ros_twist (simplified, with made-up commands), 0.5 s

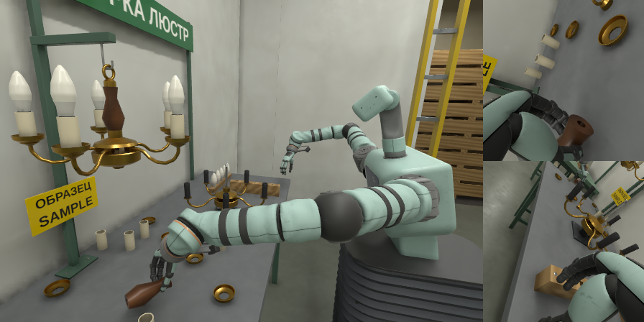R 462 -439 121, 0 0 -100, 50 87 0, 46, tips 13 10 105, 20 68 105, 5 68 106. L 691 455 63, 14 22 -97, -84 55 0, 20, tips 13 -24 104, 20 -56 105, 6 -57 105. Base. Camera 376 892 498, 25 -94 -24, -97 -26 2

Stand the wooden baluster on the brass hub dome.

right_twist: {linear: {x: 0.000, y: 0.001, z: 0.000}, angular: {x: 0.00, y: 0.00, z: 0.00}}
right_gripper: {position: 0.046}
right_thumb: {thumb_x: 0.000, thumb_y: 0.000, thumb_z: 0.000}
right_index: {index_x: 0.000, index_y: 0.000, index_z: 0.000}
right_middle: {middle_x: 0.000, middle_y: 0.000, middle_z: 0.000}
left_twist: {linear: {x: -0.026, y: -0.048, z: 0.020}, angular: {x: -0.15, y: 0.08, z: 0.08}}
left_gripper: {position: 0.005}
left_thumb: {thumb_x: 0.002, thumb_y: -0.002, thumb_z: 0.000}
left_index: {index_x: 0.000, index_y: 0.000, index_z: 0.000}
left_middle: {middle_x: 0.000, middle_y: 0.000, middle_z: 0.000}
cmd_vel: {linear: {x: 0.000, y: 0.000}, angular: {z: 0.000}}
